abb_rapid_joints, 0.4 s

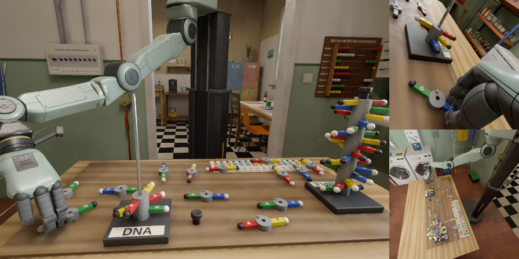R joints -13 55 27 40 -79 -90, 714 287 29, -1 5 -100, -10 99 5, 11, tips 19 41 148, 30 71 149, 8 71 149, -13 48 79. Torso joints 687. Base. Camera 742 772 342, -68 -69 -26, -72 70 1
MoveAbsJ [-13.1,54.5,27.4,40.4,-79.2,-89.8], vmax, fine, tool0;
g_MoveTo 11.1;
Set_thumb [19.3,40.8,147.9];
Set_index [30.0,70.8,149.5];
Set_middle [8.4,71.2,149.4];
Set_ring [-13.3,48.4,79.1];
Set_torso [687.0];
Set_base [0.0,0.0,0.0];

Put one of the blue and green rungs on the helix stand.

MoveAbsJ [-13.1,53.5,31.0,40.1,-81.2,-88.1], vmax, fine, tool0;
g_MoveTo 0.0;
Set_thumb [24.0,77.3,131.3];
Set_index [26.9,50.9,141.4];
Set_middle [6.9,53.2,140.6];
Set_ring [-13.3,48.4,73.5];
